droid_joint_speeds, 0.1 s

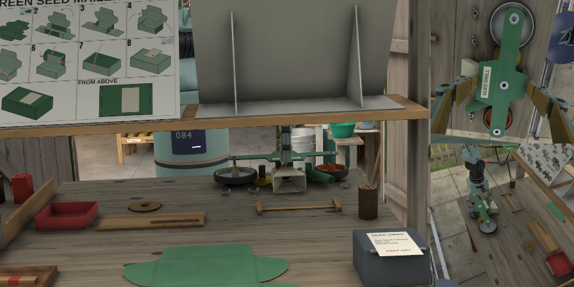R joints -30 40 124 0 16 -61, 575 311 947, 0 0 -100, -100 0 0, 121. Torso joints 231. Camera 2398 171 1363, -98 -3 -21, -2 100 -5

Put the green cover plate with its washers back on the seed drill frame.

[0.00, 0.05, -0.01, 0.00, -0.03, 0.00, 0.37, 0.000]
